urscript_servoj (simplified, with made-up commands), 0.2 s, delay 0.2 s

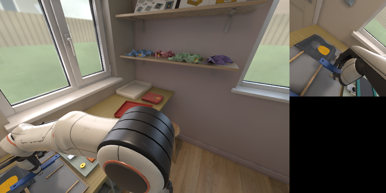R joints -28 1 114 -21 34 12, 559 269 903, -2 2 -100, 96 28 -1, 20, tips 21 47 175, 33 88 177, 9 88 177, -14 60 79, -31 60 72. Torso joints 359. Base. Camera 8 96 1452, 64 -59 -49, -68 -73 0
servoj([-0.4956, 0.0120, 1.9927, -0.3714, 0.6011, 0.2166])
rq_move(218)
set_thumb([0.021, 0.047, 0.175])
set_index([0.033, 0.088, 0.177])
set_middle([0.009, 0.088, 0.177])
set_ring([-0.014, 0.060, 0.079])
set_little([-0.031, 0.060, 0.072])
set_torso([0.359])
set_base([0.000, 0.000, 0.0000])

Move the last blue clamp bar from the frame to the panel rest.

servoj([-0.7224, 0.0120, 1.9937, -0.5890, 0.6786, 0.5555])
rq_move(246)
set_thumb([0.022, 0.064, 0.170])
set_index([0.033, 0.078, 0.174])
set_middle([0.009, 0.079, 0.174])
set_ring([-0.014, 0.061, 0.079])
set_little([-0.030, 0.059, 0.072])
